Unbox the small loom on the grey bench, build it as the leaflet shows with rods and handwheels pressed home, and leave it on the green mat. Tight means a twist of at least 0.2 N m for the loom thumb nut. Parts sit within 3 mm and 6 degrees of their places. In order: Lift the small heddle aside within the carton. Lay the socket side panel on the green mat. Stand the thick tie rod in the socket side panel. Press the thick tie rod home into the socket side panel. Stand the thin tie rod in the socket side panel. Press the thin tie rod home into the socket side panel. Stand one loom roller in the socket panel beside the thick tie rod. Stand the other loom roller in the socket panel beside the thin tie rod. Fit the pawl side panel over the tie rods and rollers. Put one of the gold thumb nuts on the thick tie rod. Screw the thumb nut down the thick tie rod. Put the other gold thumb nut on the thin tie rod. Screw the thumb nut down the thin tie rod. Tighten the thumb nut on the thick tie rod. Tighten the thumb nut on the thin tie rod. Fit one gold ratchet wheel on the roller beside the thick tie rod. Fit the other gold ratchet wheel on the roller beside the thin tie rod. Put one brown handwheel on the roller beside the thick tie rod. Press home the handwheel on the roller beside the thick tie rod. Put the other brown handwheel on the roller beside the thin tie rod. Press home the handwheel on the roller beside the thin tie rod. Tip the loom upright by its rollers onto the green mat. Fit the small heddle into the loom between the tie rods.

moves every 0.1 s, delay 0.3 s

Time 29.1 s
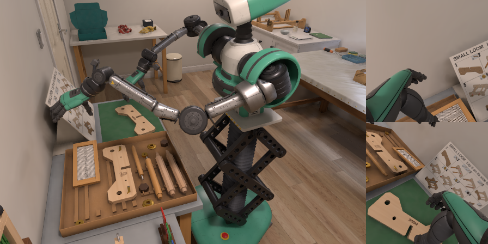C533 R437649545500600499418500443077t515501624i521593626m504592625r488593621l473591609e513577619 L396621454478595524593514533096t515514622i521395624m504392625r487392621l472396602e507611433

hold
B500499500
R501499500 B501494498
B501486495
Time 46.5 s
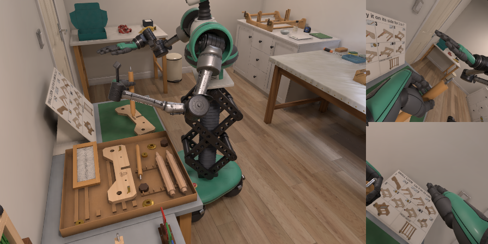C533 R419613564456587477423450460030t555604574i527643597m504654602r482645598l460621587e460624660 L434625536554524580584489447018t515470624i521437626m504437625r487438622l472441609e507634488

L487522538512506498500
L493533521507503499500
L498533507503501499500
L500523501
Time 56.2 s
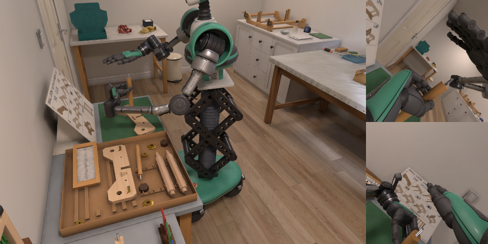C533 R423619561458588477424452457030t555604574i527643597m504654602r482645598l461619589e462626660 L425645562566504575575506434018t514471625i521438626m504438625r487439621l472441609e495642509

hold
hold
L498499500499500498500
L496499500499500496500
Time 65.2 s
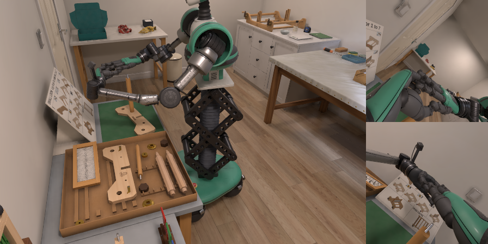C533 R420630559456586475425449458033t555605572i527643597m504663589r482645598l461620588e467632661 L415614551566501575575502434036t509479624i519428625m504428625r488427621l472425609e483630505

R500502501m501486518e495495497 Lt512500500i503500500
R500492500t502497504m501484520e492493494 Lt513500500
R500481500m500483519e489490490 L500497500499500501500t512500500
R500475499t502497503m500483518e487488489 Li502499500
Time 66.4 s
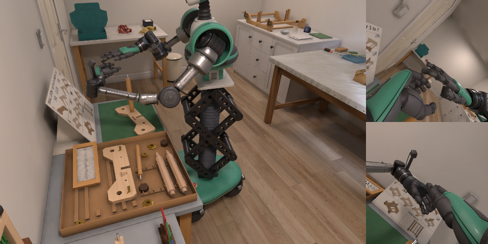C533 R419617559459588477423453457026t556604574i527643597m505646609r482645598l461621588e461626656 L415613551566502575575502434035t516478624i522427625m504428625r488427621l472425609e483630505

B496514472
B494523454
B493528444
B493528443
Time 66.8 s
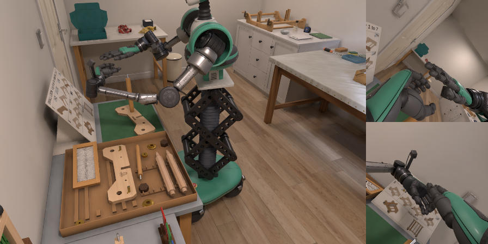C533 R419617561458588478422453460029t556604574i527643597m505653603r482645598l461621588e464626657 L414613554568502573573502431036t515479624i521428625m504428625r488427621l472425609e481630504

B494524452
B496516468
hold
hold
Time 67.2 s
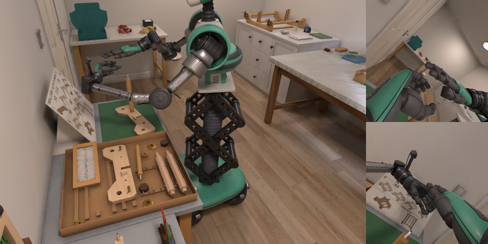C533 R420617567455588485417453472029t556604574i527643597m505653602r482645598l461621588e478626656 L414613560579502562561503421036t515479624i521428625m504428625r488427621l472425609e472630502

hold
hold
hold
hold
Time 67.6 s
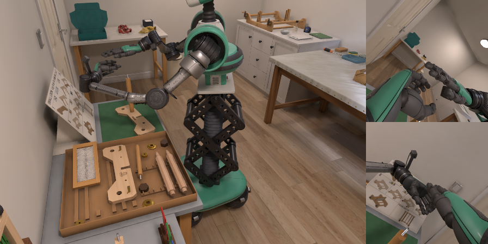C533 R419617569455588486416453474029t556604574i527643597m505653602r482645598l461621588e480626655 L413613562580502560560502420036t515479624i521428625m504428625r488427621l472425609e471630502

hold
hold
L496499494497498502500t500498500i500502500m500501500r500501500l500502500
L493498487494496505500t500497500m500500501r500504500l500504500
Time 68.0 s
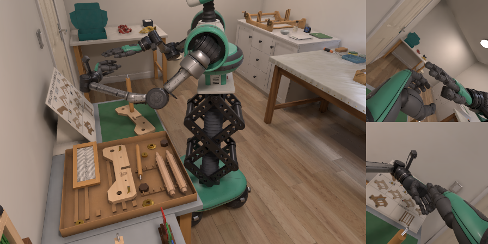C533 R420617568455588486416453474029t556604574i527643597m505653602r482645598l461621588e480626655 L413613562580502560560502420036t515479624i521428625m504428625r488427621l472425609e471630502

L490497481491493508500t501489498i500506499m500502500
L489498479489491510500t500497500i500503500m500504500
L488497479488490511500t500493498i500504499m500503499
L489497480487490511500t499503501i500500501m500501500
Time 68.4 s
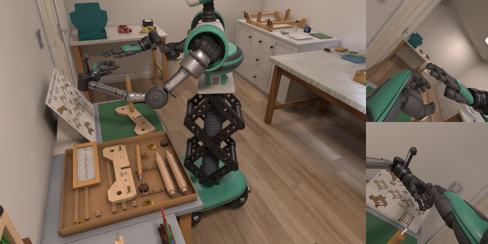C533 R420617568455588486416453474029t556604574i527643597m505653602r482645598l461621588e480626655 L411613558577511563564500423030t515474624i521431625m504429625r488431621l472429609e470628499

L490497480487490511500t500496500i500502500m500501500
L491497480487490511500t501488497i500507498m500503499
L493497479487490511500t500503500i500499500m500501500
L494497479487490511500m500499501
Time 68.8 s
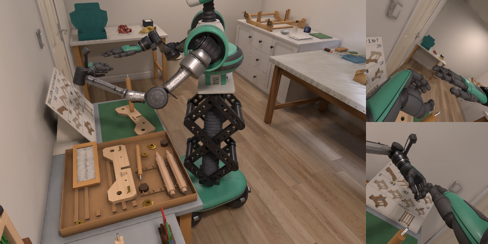C533 R420617568455588486416453474029t556604574i527643597m505653602r482645598l461621588e480626655 L405613549564534569574498433024t515472624i521433625m504432625r488431621l472429609e472624491

L496497479487490511500t499509502
L498497478487490512500
L501498478487490512500
L503498478487490511500
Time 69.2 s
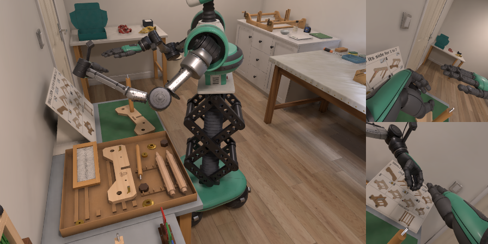C533 R420617568455588486416453474029t556604574i527643597m505653602r482645598l461621588e480626655 L402613541547555569583499444026t515473624i521433625m504432625r488431621l472429609e475622483

L505498479487490511500
L507498479487490511500
L509498480487490511500
L510498480487490511500
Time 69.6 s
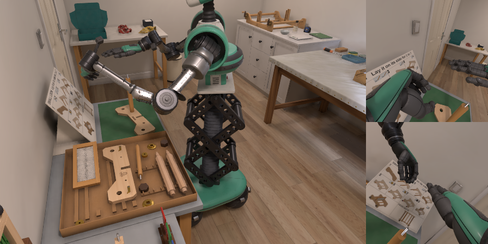C533 R420617568455588486416453474029t556604574i527643597m505653602r482645598l461621588e480626655 L402613531527574562590504457027t515474624i521432625m504432626r488431621l472429609e483620474

L511499480487490511500
L511499481487490511500
L511499481487490511500
L511498482487491511500
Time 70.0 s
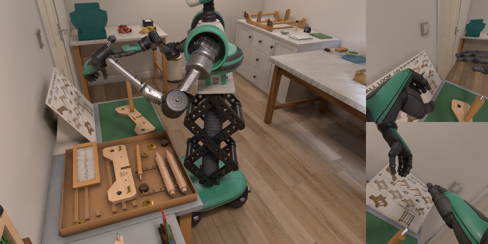C533 R420617568455588486416453474029t556604574i527643597m505653602r482645598l461621588e480626655 L405613522505587550594512469027t515474624i521432625m504432626r488431621l472429609e493617465

L510499482487491511500
L510500481487490511500
L510500481487490511500
L511500481487490511500
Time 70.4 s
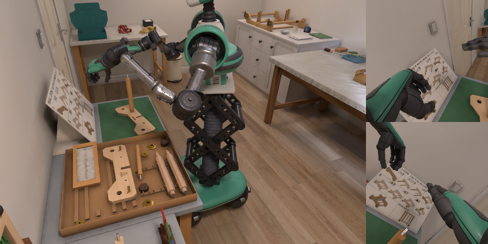C533 R420617568455588486416453474029t556604574i527643597m505653602r482645598l461621588e480626655 L408612514485593532595522479027t515474624i521432625m504432626r488431621l472429609e504615459

L510500481487492510500
L510500481488495509500
L509500480490504505500
L508500479493513501500
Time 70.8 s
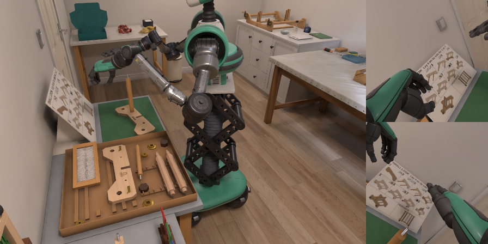C533 R420617568455588486416453474029t556604574i527643597m505653602r482645598l461621588e480626655 L412613505467594512593534487027t515474624i521432625m504432626r488431621l472429609e513619459

L507500478494519499500
L507500477495520498500
L508499478494520498500
L508499478494519498500
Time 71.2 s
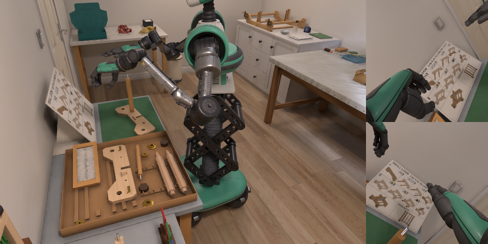C533 R420617568455588486416453474029t556604574i527643597m505653602r482645598l461621588e480626655 L415613496464593506589536471027t515474624i521432625m504432626r488431621l472429609e520622460

L508499478494519499500
L508500478495519499500
L508500478494519499500
L508501478494519498500
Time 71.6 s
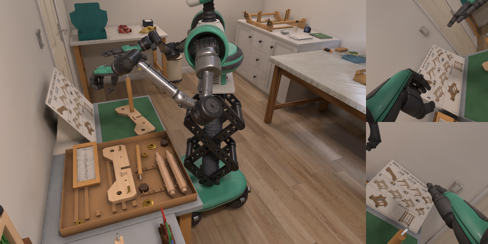C533 R420617568455588486416453474029t556604574i527643597m505653602r482645598l461621588e480626655 L419612487468594508578531445027t515474624i521432625m504432626r488431621l472429609e520621459

L508502479494520498500
L509503480494520498500
L510504480494519499500
L510505480494519499500
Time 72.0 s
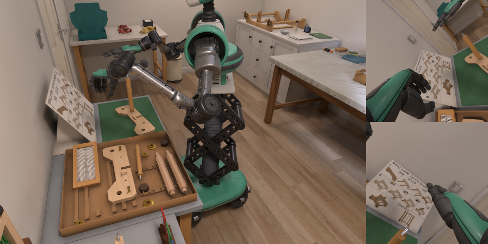C533 R420617568455588486416453474029t556604574i527643597m505653602r482645598l461621588e480626655 L422613478472596509560525424027t515474624i521432625m504432626r488431621l472429609e518617457

L511508481494519498500
L511509483494519498500
L512510484494519498500
L512511485494519498500
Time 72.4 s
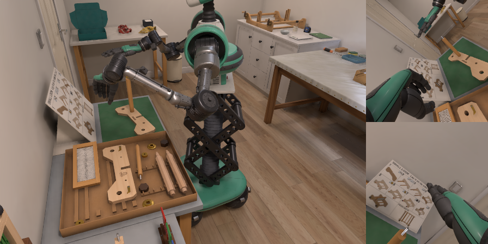C533 R420617568455588486416453474029t556604574i527643597m505653602r482645598l461621588e480626655 L427615470476597508537517409027t515474624i521432625m504432626r488431621l472429609e515612455

L512513486494519499500
L512515488495519499500e500487495
L512516490495519498500e503482494
L513517492494519498500e502482494
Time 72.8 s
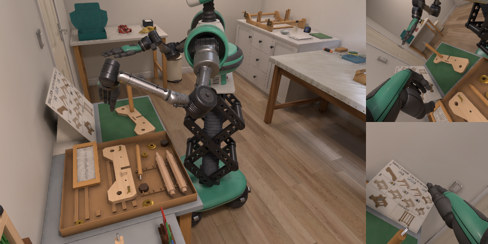C533 R420617568455588486416453474029t556604574i527643597m505653602r482645598l461621588e480626655 L432620464479598506512509401027t515474624i521432625m504432626r488431621l472429609e514608454

L513517493494519499500e502485495
L513518494494519498500e503486496
L512518495494519498500e501488497
L511518496495519498500e499490498
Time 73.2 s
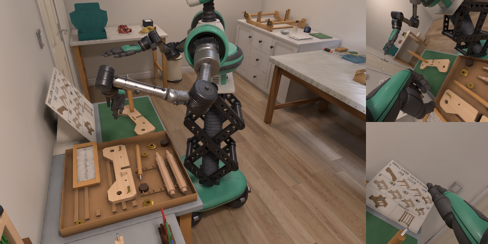C533 R420617568455588486416453474029t556604574i527643597m505653602r482645598l461621588e480626655 L437627460482598504485501401027t515474624i521432625m504432626r488431621l472429609e515602452

L512519496495519499500e500492498
L512519496494519499500e502491498
L513519497494520499500e501492498
L512518497495520498500
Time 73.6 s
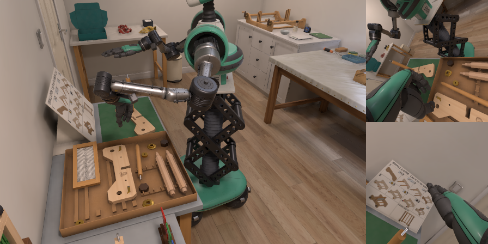C533 R420617568455588486416453474029t556604574i527643597m505653602r482645598l461621588e480626655 L442635458485599501459494409027t515474624i521432625m504432626r488431621l472429609e515598451

L512519497495519498500
L512519497494519499500
L513519497494519499500e504497499
L513519496495519499500e504496499
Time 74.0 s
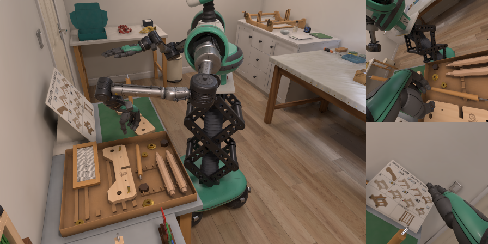C533 R420617568455588486416453474029t556604574i527643597m505653602r482645598l461621588e480626655 L447643457486599497436489424027t515474624i521432625m504432626r488431621l472429609e515595450

L513520496495519499500
L512521496495519499500
L510525496495517499500
L506528497495515499500
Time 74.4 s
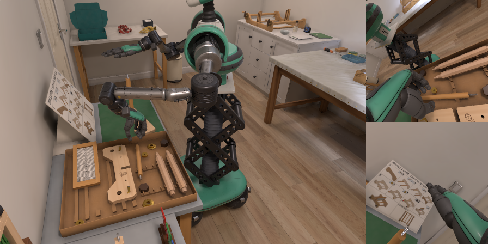C533 R420617568455588486416453474029t556604574i527643597m505653602r482645598l461621588e480626655 L452651455486599493418484446027t515474624i521432625m504432626r488431621l472429609e517595450

L502527497497511499500
L499522498498506499500
L498512499499502500500
L499504499
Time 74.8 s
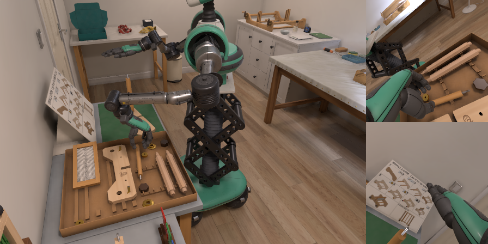C533 R420617568455588486416453474029t556604574i527643597m505653602r482645598l461621588e480626655 L455662453486598489408483466027t515474624i521432625m504432626r488431621l472429609e517595450

hold
hold
L497504505502503497500m500501500r500502500l500502500
L495508506503505493500t501494499i500503499m500502499e463453503
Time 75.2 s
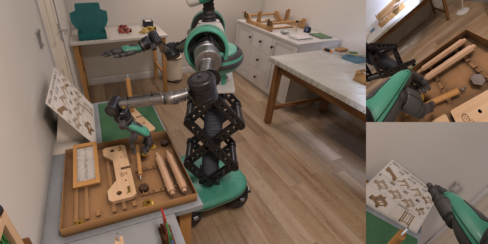C533 R420617568455588486416453474029t556604574i527643597m505653602r482645598l461621588e480626655 L454665453486598489407483468027t515474624i521432625m504432626r488431621l472429609e516593450

L493510504503506490500t500499500i500501500m500501500e445441511
L492513504503506490500t501494499i500503500m500502500e442456520
L493519506503505492500t501489497i500506499m500503499
L496523504502504495500t500502501i500499500m499500500
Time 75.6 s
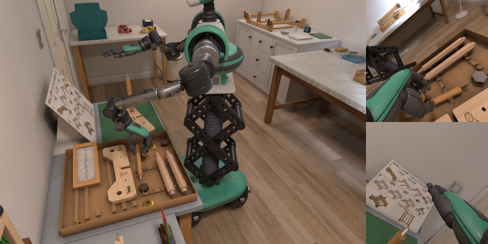C533 R420617568455588486416453474029t556604574i527643597m505653602r482645598l461621588e480626655 L453668454493599492404491472023t515471624i521434625m504433625r488433621l472431609e503579451

L499523501502502498500m500499500
L500519499i500497501
L500514499
L500509500500500500500t500501500
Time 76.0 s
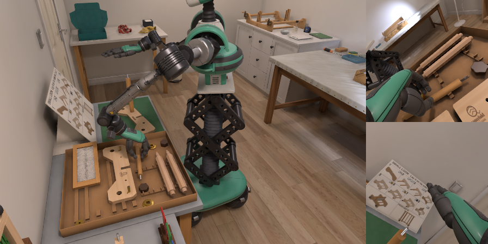C533 R420617568455588486416453474029t556604574i527643597m505653602r482645598l461621588e480626655 L451676456501600495402500478021t515470624i521435625m504434625r488433621l472431609e487575459

L500505500
hold
hold
Lt500496500i500503500m500502500r500502500l500503500
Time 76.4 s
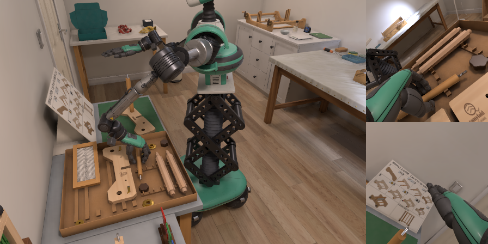C533 R420617568455588486416453474029t556604574i527643597m505653602r482645598l461621588e480626655 L451681456501600495402500478024t515473625i521434626m504434625r488433621l472431609e484577460

Lt500494500i500506500m500505500r500504500l500506500
Li500506500r500504500
Lt500495500i500506500m500505500r500504500l500506500
Lt500498499i500502499m499500500r500505500l500506500
Lt501489497i500506498m500502499r500506500
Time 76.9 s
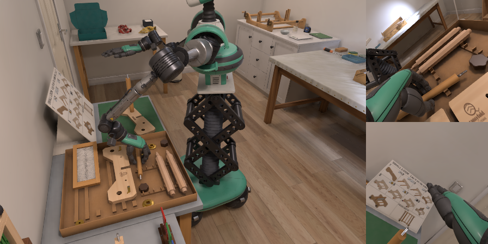C533 R420617568455588486416453474029t556604574i527643597m505653602r482645598l461621588e480626655 L451681456501600495402500478016t515469625i521438626m504437625r488436621l472435609e485577460

Lt502479492i500510496m500504498
Lt503473489i499514495m501506497r500503499
Lr500504498
Li499514495
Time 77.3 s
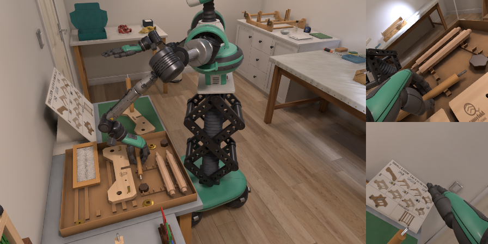C533 R420617568455588486416453474029t556604574i527643597m505653602r482645598l461621588e480626655 L451681456501600496402500478014t515468625i521440626m504439625r487440622l472442609e485577460

hold
Lm500505498
hold
hold
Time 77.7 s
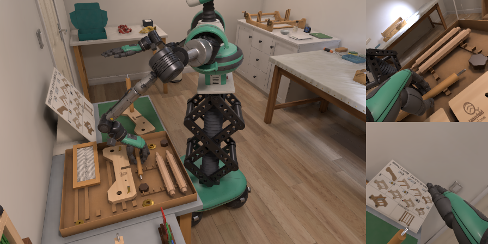C533 R419617568455588486416453474029t556604574i527643597m505653602r482645598l461621588e480626655 L450681456501600496402500478012t515467624i521440625m504440624r487440622l472442609e484577460

Le497496502
Le493492505
L501498500e492492505
R502505498500497500500 L501489500
R505512494500493500500 L501478500499501501500
R507518491500490500500 L501469500498505505500
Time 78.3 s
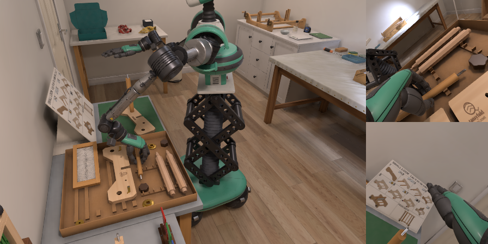C533 R420617568455588486416453474029t556604574i527643597m505653602r482645598l461621588e480626655 L450681456501600496402500478012t515467624i521440625m504440624r487440622l472442609e482574462

R508520489500488500500 L500464501497509508500t501475490i499515494r501503499
R507519490500489500500 L499468501496512511500
R506515492500491500500 L497475502495514512500e531488490
R503509496500495500500 L496481502494515513500e524482496
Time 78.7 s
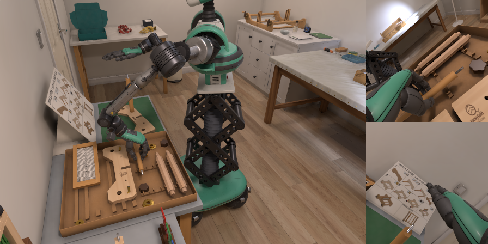C533 R421622565456588482419453465029t556604574i527643597m505653602r482645598l461621588e484627658 L451672456496600494402495483012t516466624i521440626m504440624r487441621l472442609e492569457

L495483502494515513500e517477501
R500499500 L494483502495514513500e514473504
L494485502495514512500t500476490
L493486502495514512500
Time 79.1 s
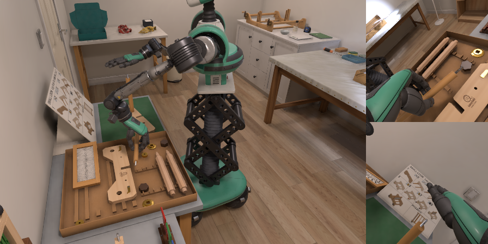C533 R423628562459588478423453457029t556604574i527643597m505653602r482645598l461621588e485629660 L449662456477597489403478503012t516466624i520439625m504440624r488441621l472442609e503562455

L493487502495514513500
L492487502495514513500
L492487502495515513500
L492488502495515512500e510479510
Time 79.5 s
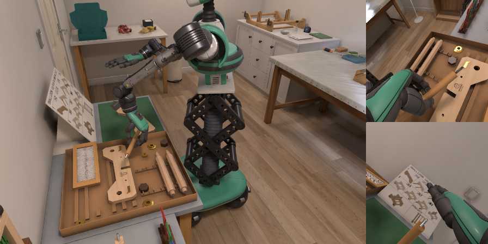C533 R423628562459588477423453457029t556604574i527643597m505653602r482645598l461621588e485629660 L445656457459590489411462525012t516466624i520439625m504440624r488441621l472442609e507552457

L492488502496515513500e508477513
L492488502496514513500
L492487502495514513500
L492488502495514513500t499476491
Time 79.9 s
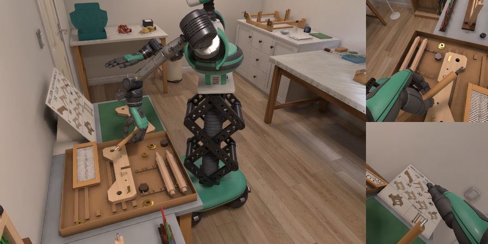C533 R423628562459588477423453457029t556604574i527643597m505653602r482645598l461621588e485629660 L441651458441581493426450545012t516466624i520439625m504440624r488441621l472442609e512543461

L492489503495515513500
L491489505495515513500
L492489506495514513500
L492489506495514513500
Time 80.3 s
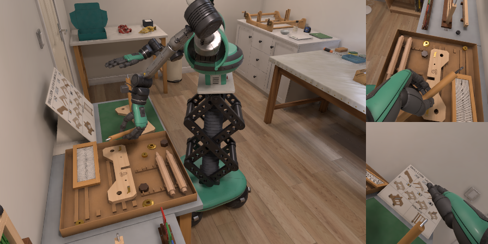C533 R423628562459588477423453457029t556604574i527643597m505653602r482645598l461621588e485629660 L437645459427568502447442562012t516466624i520440625m504440624r488441621l472442609e517539463

L492490508495515513500
L492491509495515513500
L492492510495514513500
L493493511495514513500
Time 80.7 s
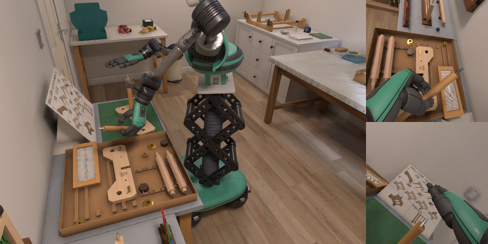C533 R423628562459588477423453457029t556604574i527643597m505653602r482645598l461621588e485629660 L434640462417554513472439574012t515467624i520440625m504440624r488441621l472442609e523540462

L494494513495515513500
L494495513494515514500
L495496513494515514500
L495496514495515513500
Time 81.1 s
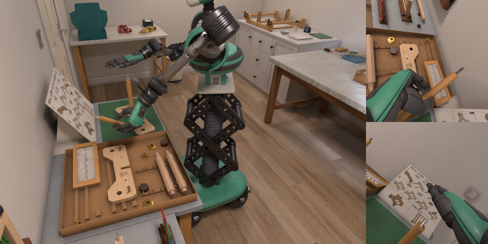C533 R423628562459588477423453457029t556604574i527643597m505653602r482645598l461621588e485629660 L430637466413541528499442582012t515467624i520440625m504440624r488441621l472442609e531547458

L496497514495515513500
L497498515495514513500
L497499515495514513500
L497500515495515513500
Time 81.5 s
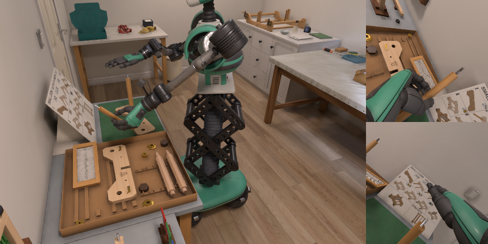C533 R423628562459588477423453457029t556604574i527643597m505653602r482645598l461621588e485629660 L428635473414527543526451583012t515467624i520440625m504440624r488441621l472442609e536557454

L498500515495515514500i500515495m500504499r501504498
L498500515494515514500
L498500516494515513500
L498500516494515513500
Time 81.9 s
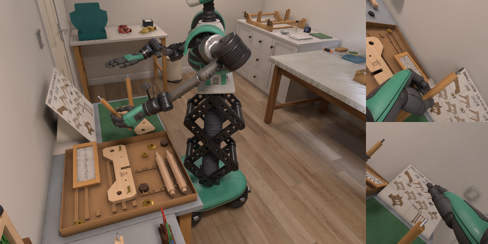C533 R423628562459588477423453457029t556604574i527643597m505653602r482645598l461621588e485629660 L428635479421516559551464578012t515467624i520440625m504440624r488441621l472442609e538566452

L497500517495515513500
L497500518495515513500
L497501521495515513500
L497500530495513512500
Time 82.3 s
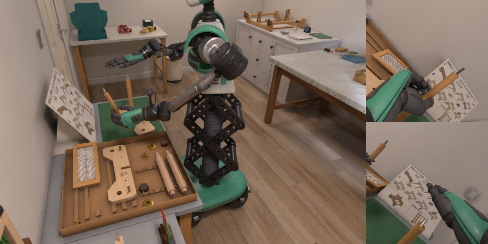C533 R423628562459588477423453457029t556604574i527643597m505653602r482645598l461621588e485629660 L427635486432507573571481568012t515466624i521440626m504439625r488441621l472442609e533572450

L497500541496511510500
L502499550498507506500
L509499554
L520499552
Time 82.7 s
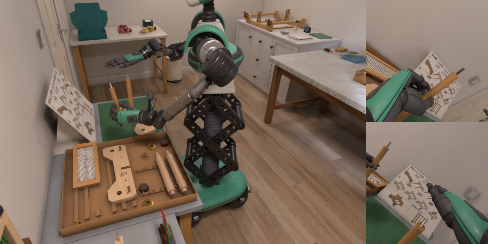C533 R423628562459588477423453457029t556604574i527643597m505653602r482645598l461621588e485629660 L426635497447502585585499553012t515466624i521440626m504439625r488441621l472442609e525577449

L529499549
L536502543
L539506539
L530518528
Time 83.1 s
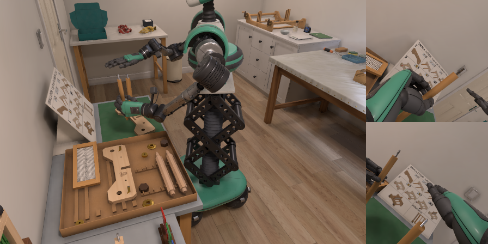C533 R423628562459588477423453457029t556604574i527643597m505653602r482645598l461621588e485629660 L431635518451502587587502549012t515466624i521440626m504439625r488441621l472442609e521581449

L517530516
L506532506
L501525501
L500514500
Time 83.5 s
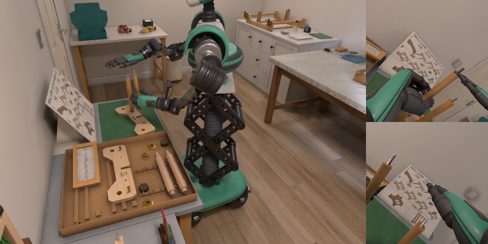C533 R424628563459588477423453457029t556604574i527643597m505653602r482645598l461621588e485629660 L445640532450502587587502550012t515466624i521440626m504439625r488441621l472442609e515587449

hold
Lt499476490m500505498r500503499
hold
hold
